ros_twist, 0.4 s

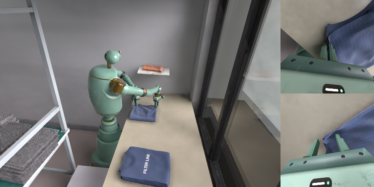R 566 -76 825, -8 -11 -99, -81 -58 13, 54. L 359 46 819, 7 -22 -97, 26 -94 23, 5. Base. Camera -317 -1516 1877, 37 80 -47, 91 -42 1

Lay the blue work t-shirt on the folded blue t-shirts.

right_twist: {linear: {x: -0.001, y: -0.001, z: -0.004}, angular: {x: 0.00, y: 0.00, z: 0.00}}
right_gripper: {position: 0.054}
left_twist: {linear: {x: 0.000, y: 0.000, z: 0.000}, angular: {x: 0.00, y: 0.00, z: 0.00}}
left_gripper: {position: 0.004}
cmd_vel: {linear: {x: 0.000, y: 0.000}, angular: {z: 0.000}}
